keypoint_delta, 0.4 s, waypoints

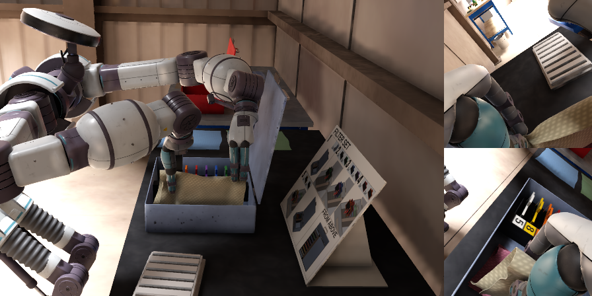R -120 568 1260, 0 99 -14, -4 14 99, 0, tips 21 54 150, 27 71 155, 6 67 152. L 57 524 1258, 0 100 -7, -2 7 100, 0, tips 21 -51 151, 29 -69 154, 6 -67 152. Base. Camera 1535, 1 34 94, 100 -3 0

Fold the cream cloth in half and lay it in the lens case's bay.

R499528509502495482502498482t504522490i501478491m500494497 L500525500499501492499499492t504474488i500519492m500505497
